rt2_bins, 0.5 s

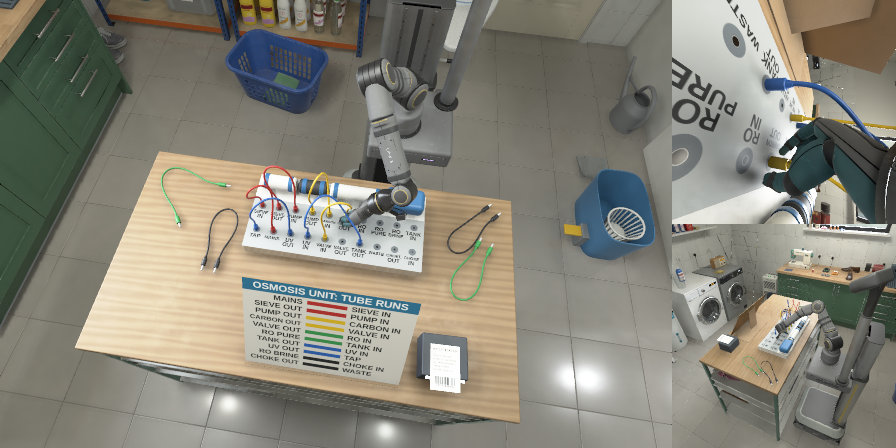R 468 -136 59, -39 -47 -79, 76 -65 1, 18, tips 13 18 105, 13 61 105, 5 36 62. Base. Camera 1069 -108 1191, -45 -5 -89, -14 99 2

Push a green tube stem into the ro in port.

0 130 138 141 130 127 141 200 128 130 128 129 127 128 128 129 128 128 128 128
